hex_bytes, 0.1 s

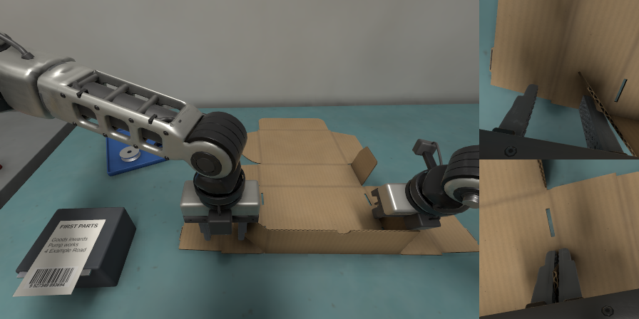R 293 389 268, 0 92 38, 100 0 0, 3. L -27 368 211, 0 100 4, 100 0 1, 50. Base. Head 12 42. Camera 407, 0 67 74, 100 0 0

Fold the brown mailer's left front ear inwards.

800800800800800800F4D8548B280D7FF80F7FE8C9800800800800800
